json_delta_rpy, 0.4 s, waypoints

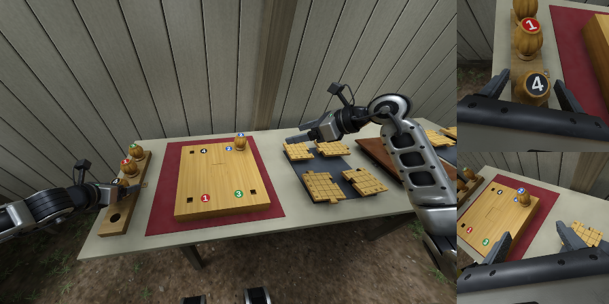R 493 -269 976, 55 50 -67, 67 -74 -1, 85. L 471 323 811, 70 -16 -70, -22 -98 0, 85. Base. Camera 123 -9 1267, 73 -8 -68, -11 -99 0

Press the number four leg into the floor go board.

{"right": {"position": {"x": -0.2, "y": -0.1, "z": 0.4}}, "left": {"position": {"x": 0.0, "y": 0.0, "z": -2.0}, "rotation": {"roll": 0.0, "pitch": 0.1, "yaw": 0.1}}, "base": {"forward": -0.1, "left": 0.0, "turn_left": 0.0}}
